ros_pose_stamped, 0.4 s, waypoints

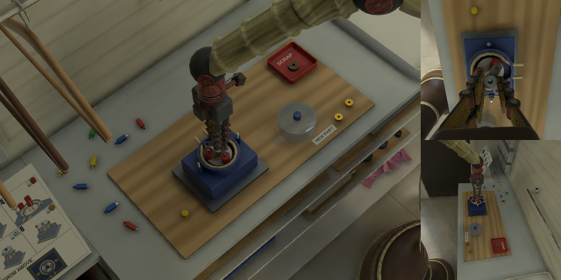R 616 360 179, 0 0 -100, 99 -16 0, 21. Camera -20 1000 1563, 39 -38 -84, -76 -64 -7
pose: {position: {x: 0.6156, y: 0.3599, z: 0.1794}, orientation: {x: -0.762, y: -0.647, z: 0.002, w: 0.001}}
gripper: {position: 0.0209}

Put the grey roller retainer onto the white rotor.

pose: {position: {x: 0.6163, y: 0.3610, z: 0.1748}, orientation: {x: -0.760, y: -0.650, z: 0.002, w: 0.003}}
gripper: {position: 0.0115}
